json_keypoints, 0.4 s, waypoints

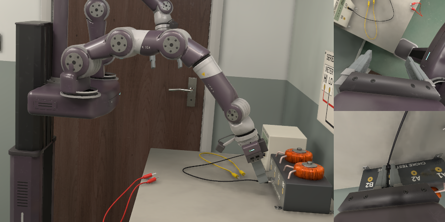R 652 -298 57, 42 0 -91, -1 100 -1, 11. L 316 147 330, 14 -32 -94, -96 -29 -5, 94. Base. Camera 423 -1832 560, -5 98 -20, 100 6 6
{"right": {"points": [601.1, -298.4, 166.0, 652.2, -313.8, 57.4, 651.8, -283.1, 57.2]}, "left": {"points": [298.2, 185.7, 442.1, 261.2, 130.3, 327.2, 370.0, 163.6, 332.5]}, "base": [0.0, 0.0, 0.000]}

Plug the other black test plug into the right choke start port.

{"right": {"points": [609.9, -299.4, 167.6, 660.8, -309.2, 58.9, 660.4, -288.8, 58.7]}, "left": {"points": [298.7, 185.9, 441.9, 261.4, 130.3, 327.2, 370.3, 163.6, 332.3]}}
